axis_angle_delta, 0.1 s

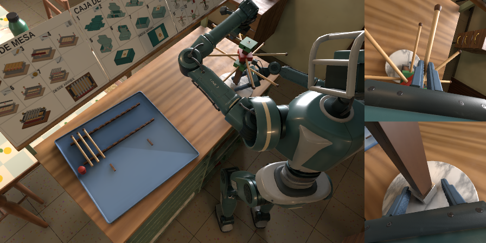R 497 119 860, 3 85 -52, 100 -4 0, 67. L 553 176 1132, 42 0 -91, 65 -70 30, 9. Base. Camera -382 544 1916, 53 -10 -84, -11 -99 4

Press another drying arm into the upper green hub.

right position: -0.2 -0.4 -2.6; rotation: -1.00 0.02 0.06 3.3
left position: 0.3 0.1 -0.1; rotation: -0.16 0.77 -0.61 0.2; gripper: 2.2
base: 0.0 0.0 0.0
